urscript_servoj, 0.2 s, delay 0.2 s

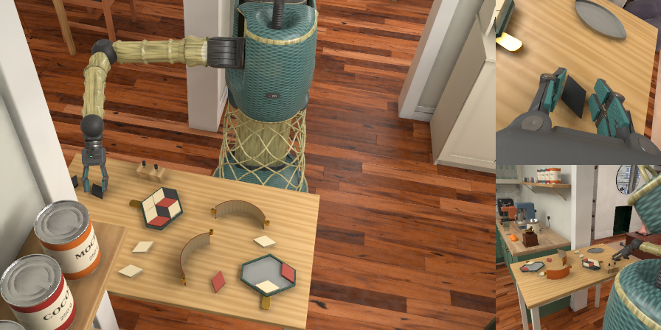R joints 127 103 55 110 79 49 6, 652 -680 915, 69 7 -72, 10 -100 0, 52. Torso joints 582. Camera 1868 -182 2456, -66 4 -75, 0 100 5
servoj([2.2102, 1.7947, 0.9565, 1.9263, 1.3813, 0.8600, 0.0962])
rq_move(137)
set_torso([0.582])

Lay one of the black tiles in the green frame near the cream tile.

servoj([2.2109, 1.7900, 0.9593, 1.9295, 1.3767, 0.8670, 0.1045])
rq_move(230)
